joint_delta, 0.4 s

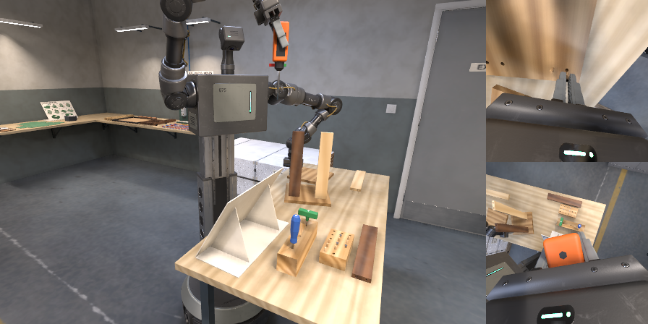R joints 146 8 -110 66 -70 56 100, 541 -37 733, 20 38 -90, 88 -47 0, 42. L joints 26 83 -122 135 10 -51 -139, 63 409 65, 0 0 -100, -71 -70 0, 6. Torso joints 878. Base. Camera 1259 -537 636, -85 44 -30, 46 89 1

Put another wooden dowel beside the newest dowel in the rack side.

R501500500500499501500490 L495483501477503507512494 B500500500
